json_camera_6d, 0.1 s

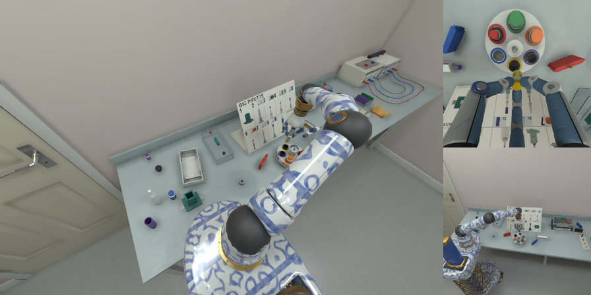R 352 -62 875, 0 63 78, -100 2 -1, 13, tips 0 -14 146, 12 7 145, -13 7 146. Base. Camera 1596, 0 -62 -78
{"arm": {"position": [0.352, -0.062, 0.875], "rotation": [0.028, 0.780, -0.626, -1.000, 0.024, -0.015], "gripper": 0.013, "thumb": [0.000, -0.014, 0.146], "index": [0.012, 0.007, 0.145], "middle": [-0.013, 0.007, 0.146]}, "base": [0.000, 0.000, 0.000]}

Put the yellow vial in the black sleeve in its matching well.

{"arm": {"position": [0.358, -0.055, 0.887], "rotation": [0.027, 0.781, -0.624, -1.000, 0.026, -0.010], "gripper": 0.000, "thumb": [0.000, -0.003, 0.141], "index": [0.000, -0.001, 0.138], "middle": [0.000, -0.001, 0.139]}, "base": [0.000, 0.000, 0.000]}
